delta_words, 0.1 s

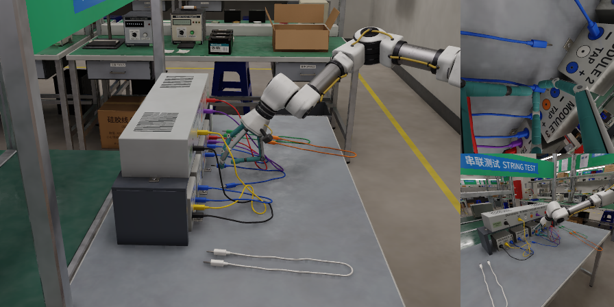R -22 642 1397, -57 82 2, -82 -57 4, 12, tips 0 -16 168, 10 2 197, -10 3 197. Base. Camera 1460, 0 40 92, 100 0 0

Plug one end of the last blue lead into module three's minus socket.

R left 15 away 1 tipright 1 close 12t500500500i488498496m511497496 B500500500
